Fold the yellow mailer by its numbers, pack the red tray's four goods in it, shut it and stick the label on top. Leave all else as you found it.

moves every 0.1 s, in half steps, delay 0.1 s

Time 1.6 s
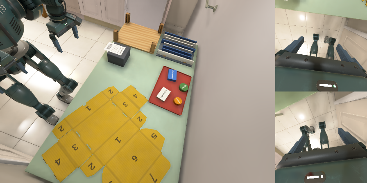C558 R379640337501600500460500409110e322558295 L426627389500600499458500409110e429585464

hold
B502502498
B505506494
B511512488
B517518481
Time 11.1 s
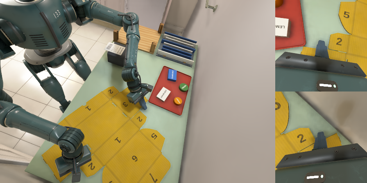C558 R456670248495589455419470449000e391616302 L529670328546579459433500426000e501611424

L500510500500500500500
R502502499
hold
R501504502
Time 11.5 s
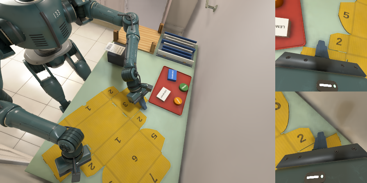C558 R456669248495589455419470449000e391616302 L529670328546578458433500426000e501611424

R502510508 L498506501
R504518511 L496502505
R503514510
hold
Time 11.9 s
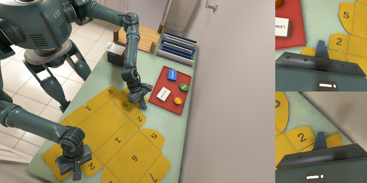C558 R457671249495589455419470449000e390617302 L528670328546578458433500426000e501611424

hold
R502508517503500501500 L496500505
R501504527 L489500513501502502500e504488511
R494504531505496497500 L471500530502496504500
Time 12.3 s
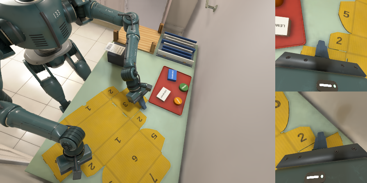C558 R457671250495589454419470450000e389616301 L527670329546579458433500426000e502610425

R485506526506490494500 L454500545505490504500
R480506522507488492500 L442500552506486506500
R482506521507488492500 L442502552506484506500
R486506521510486493500 L445502553507484508500e504484520
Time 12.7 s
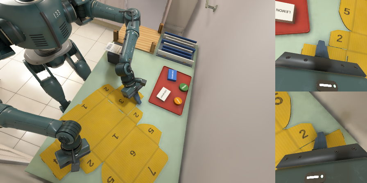C558 R454671255503590456421475444000e380616297 L518670338546581464438500422000e503608431

R488506520508486493500 L446502552507484508500
R491506521508486493500 L448502551504484507500
R495506523509486495500 L449502548504486507500
R498506526509486495500 L452500549505486509500
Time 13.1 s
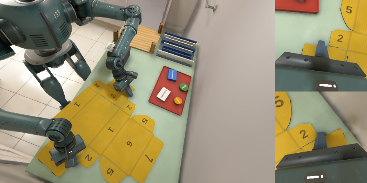C558 R453671259512591461426482435000e372617294 L507671349545585472447500415000e504606435

R501506527508486493500 L455500547505484509500e501488511
R504506528508486493500 L457500546504484507500e501488511
R506506528510486493500 L457502546504486507500
R511506528511486494500 L461502546505486509500
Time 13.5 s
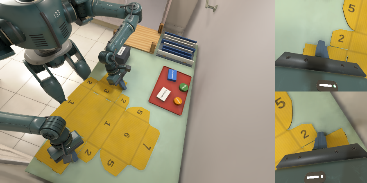C558 R453671263520592466432488428000e368618293 L497670359543588479457500410000e505604437

R515506528511486494500 L465500544505484509500
R521508527511486494500 L466502539505484509500
R524506523509488495500 L472502533504486507500
R518506517507492496500 L484502520
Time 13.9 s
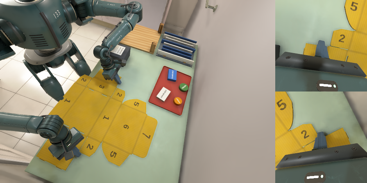C558 R455671268527593474438496422000e367619293 L490671368540591486467500406000e505605439

L495502507501496502500
hold
hold
hold
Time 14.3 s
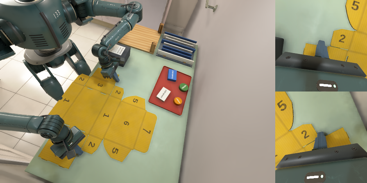C558 R456671269528593476440497420000e368619293 L488671370539591488470500405000e505605439

hold
R507506505501498497540 L505484502492490523500
R503502510502498499540 L509468504483478544500
R479478532503492501540 L512458505479470554500e507502576
R449454557503486505540 L509460504481470553500
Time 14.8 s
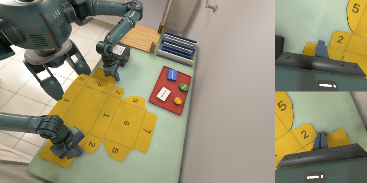C558 R456671271528593477441498419010e366618293 L489666370522596484481488403000e506606450

R426456581505484504540 L509456500481472553500
R418480601506484506534 L514460497481472553500
R416498609504482507500 L521466489480470552500
R415500608504482507500 L524474482480470552500
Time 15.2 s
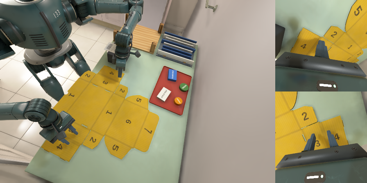C558 R442664289528595482451498413048e351615292 L492658370489595472509473404000e506609461

R412500611507482508500 L529482478479470554500
R415504608507482508500 L529488473480472552500
R421524598504482507500 L529494470480472552500
R436544578504484507500e466510505 L528496469480472552500
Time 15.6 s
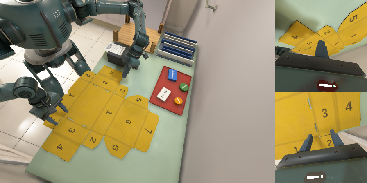C558 R424665311525596489463499407059e340616293 L498654365463581454540469414000e506616464

R461544546505490504500e480510504 L528500469479470554500
R486532517e492508502 L528504469480470552500
R499526503e500510500 L525516471480472552500
R503524501e506506499 L519522472480472552500
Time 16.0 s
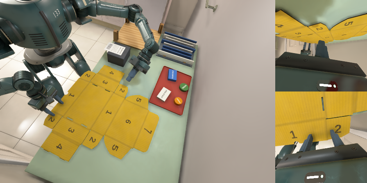C558 R418673319524597492468500405059e337618293 L504654358448555435567479429000e506625464

R502526499e504508500 L510532476479470554500
R500526500 L503534485481472549500e478580514
R500518500 L502524492488482532500e481562510
hold
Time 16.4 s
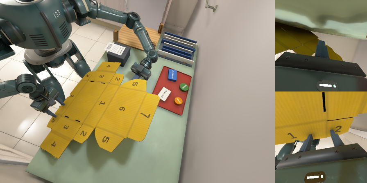C558 R418677320524597492468500405059e337620293 L506660354447526419584498445000e502639466

L499500498
hold
hold
hold
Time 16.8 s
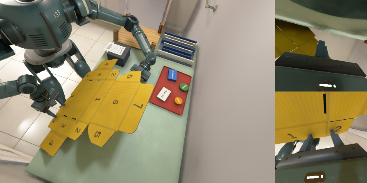C558 R418677320524597492468500405059e337620293 L506661354448524418584500446000e502639466

L491500457496500502500e496526463
L479498416493500504500e489548426
L465496398492500507500
R504498498499500498500 L468490415492500507500
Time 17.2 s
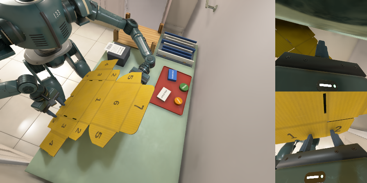C558 R418677320523597492468500405059e337619293 L503660343447520418584499446000e500646455

R509474495497494486500 L477490449
R517448493494488472500
R533442489493486465500
R549448485493486463500
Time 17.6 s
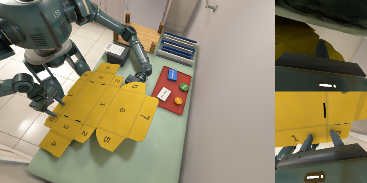C558 R420671319536593491474501404059e331618294 L499659334447517417584500446000e500647449

R560460481494484464500
R562468480494484464500
R558488482493486463500
R553510485495486462500
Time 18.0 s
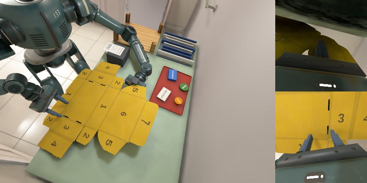C558 R432663315559580492485501401059e329619295 L499659334447517417584500446000e500647449

R537540489495486462500
R521556493494486464500 L499498498
R504544500497490479500 L488484499498500501500
R498532501500496496500 L477466499496500502500
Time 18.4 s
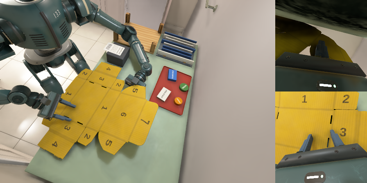C558 R439668313579561495495499400059e323624298 L499659334447517417584500446000e500647450

L467456502
L457456505498500501500
L450462509502500499500
L448470513505500497500
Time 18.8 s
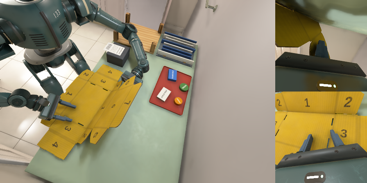C558 R439669313581559496496500400059e323624298 L491651336447515417584499446000e501645455

L444476514507502496500
L441486516509506495500
L442494515512510493500
L445502516516516491500e512464498
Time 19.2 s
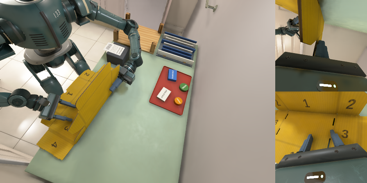C558 R439669313581559497496501400059e323624298 L480646339446520418583499444000e502640459

L442510515518520490500
L446514513518518488500
L448522513523518483500
L449528512527516479500
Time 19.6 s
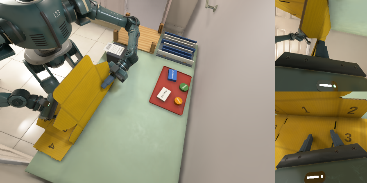C558 R439669313581559497496501400059e323624298 L469648343439533428576499435000e504634457

L454536511530516475500
L462540509528514476500
L478532505519508485500
hold
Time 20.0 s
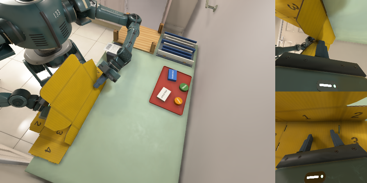C558 R439669313581559497496500400059e323624298 L460654346439554442569499427000e506628452

L502508499504500498500
L502506499
hold
hold
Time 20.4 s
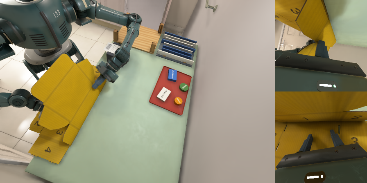C558 R439669313581559497496500400059e323624298 L459655346440555443569499427000e506627451

L487494505
R497520499499502507500 L462474514
R497518499500504509500 L450474516
L457498512
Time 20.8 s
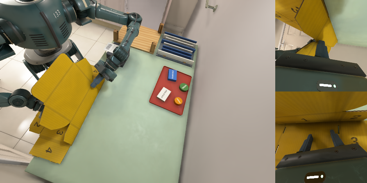C558 R439669313580560496496499400059e324624297 L454651348440556443569499427000e506625452

R498518496500502509500 L474514507
R496518497 L489512504
L498506501
hold
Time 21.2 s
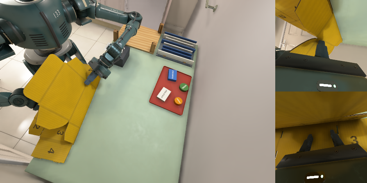C558 R439669313579561496495500400059e324624297 L450652349440555443569499427000e506625452

hold
Le503476496
Le504454495
Le503446494
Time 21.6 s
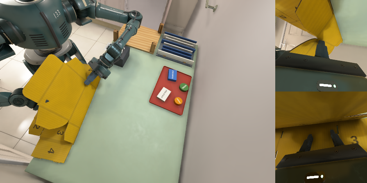C558 R439669313579561496495500400059e324624297 L449653349439555443568500427000e507621452

Re505494497 Le503450494
Le499452494
L499500498e499448494
Le496448489
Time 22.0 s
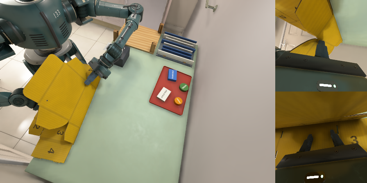C558 R439669313579561496495500400059e324623297 L450653349440556443569500427000e507610451

L499500498
hold
hold
R497518499500502504540 L520476503491486509500
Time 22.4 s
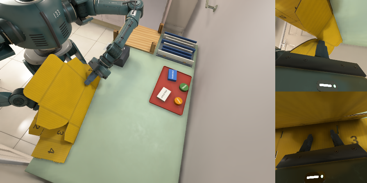C558 R439669313579561496495500400059e324623297 L450653349440556443569500427000e507606450

L544454506480472518500
L573464501475468521500
L587496489476474520500
L591524483481480515500
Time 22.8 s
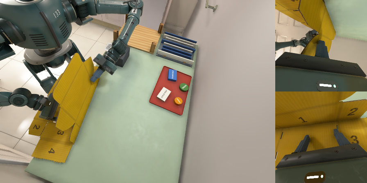C558 R439669313579561496495500400090e324624297 L462647349446538425581500442000e506615463

R501516497499502507500 L589540484483484511500
R519506506499510507500 L581534477489492506500e490578499
R543496516500516509500 L579524469495498503500e493560479
R570496524500518509500 L576516463e495544466
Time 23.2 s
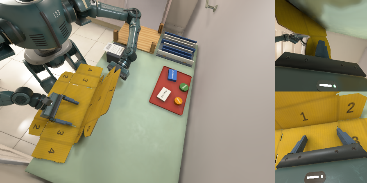C558 R443669314577563492489500401099e331625295 L480653344450529418585500448000e505630464

R585498522500516509500 L577516465498500501500e496534459
R584502504499516507500 L575516466e496530455
R576500484499516503500 L570514469498500501500e494530451
R564500472500516500500 L543510479e495522466
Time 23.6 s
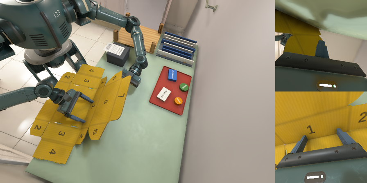C558 R460669315573567483478500402099e353629293 L496656337449527418585500447000e504637455

R554500473500514500500
R540500481500512500500
R519498490
R475492500498498496500
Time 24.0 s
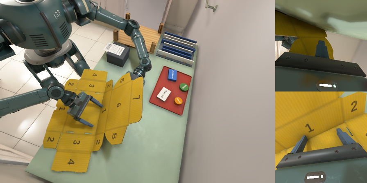C558 R469669311571567478470500405099e361630294 L498656336449527418585500447000e503638453

R431486510497488495500
R408490518499484494500
R404498520499484494500
R405504522499484494500
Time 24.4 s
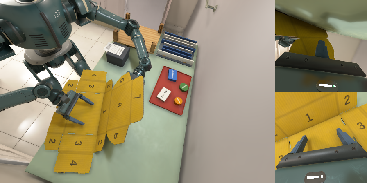C558 R452667314575563483479499402099e343628293 L497656336449527418585499447000e503638453

R411504521499484494500
R443502513501490497500
R478502505
hold
